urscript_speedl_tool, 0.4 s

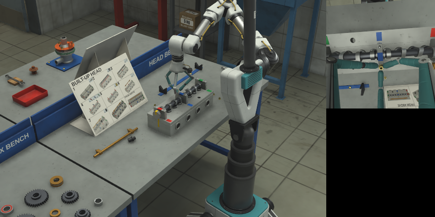R 57 1268 2088, 0 100 -1, -95 -1 -30, 15, tips 0 -14 167, 12 7 168, -12 7 168. Base. Camera 1388, -1 54 84, 100 2 0

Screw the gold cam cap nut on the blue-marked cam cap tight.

speedl(in_tool([0.002, 0.000, 0.000, 0.01, 0.00, -2.18]), a=5)
rq_move(233)
set_thumb([0.000, 0.000, 0.000])
set_index([0.000, 0.000, 0.000])
set_middle([0.000, 0.000, 0.000])
set_base([0.000, 0.000, 0.000])
